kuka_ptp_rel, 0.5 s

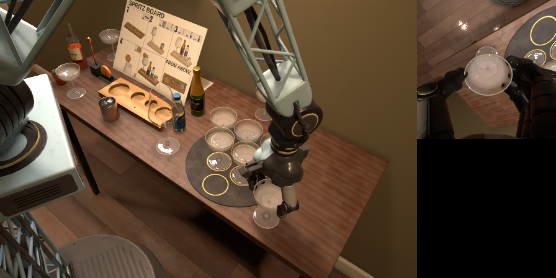R joints 40 38 17 117 -22 28 -90, 577 -252 148, 0 0 -100, 11 99 0, 81, tips 0 -50 177, 30 44 179, 0 55 179, -30 44 179. Torso joints 605. Base. Camera 223 -586 832, 32 61 -72, 89 -46 0

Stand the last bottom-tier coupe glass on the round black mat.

PTP_REL {A1 -1.03, A2 -4.24, A3 3.92, A4 10.30, A5 -6.86, A6 -4.59, A7 -8.51}
GRIP(66.2)
